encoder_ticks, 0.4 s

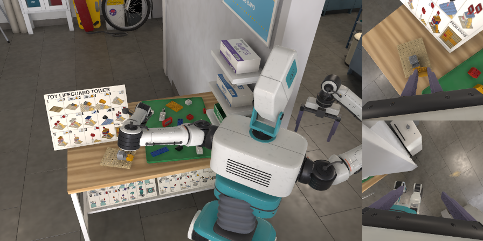R joints 107 42 -65 115 -61 115 -97, 330 -174 303, 0 0 -100, 0 -100 0, 128. L joints 71 145 -91 127 -102 70 86, 70 624 85, -5 29 -96, 99 17 0, 30. Torso joints 261. Base. Camera -895 -132 1246, 69 34 -64, 46 -89 2
3264,2530,1305,3361,1358,3360,940,128,2859,3701,1018,3488,888,2839,3025,30,261,0,0,2048

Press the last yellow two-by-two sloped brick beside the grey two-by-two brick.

3264,2529,1305,3361,1357,3360,940,128,2862,3700,961,3448,865,2819,3094,0,262,0,0,2048
